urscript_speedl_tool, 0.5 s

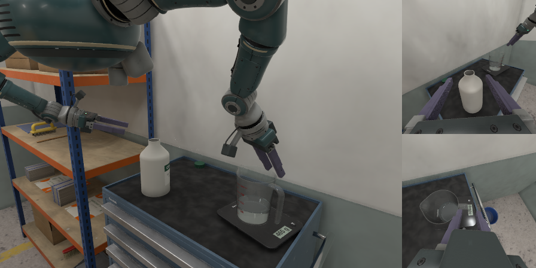R 189 257 580, 48 82 32, 50 4 -86, 33. L -268 229 845, 96 25 14, 15 0 -99, 80. Camera 482, 1 28 96, 100 -2 0

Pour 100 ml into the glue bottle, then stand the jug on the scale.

halt
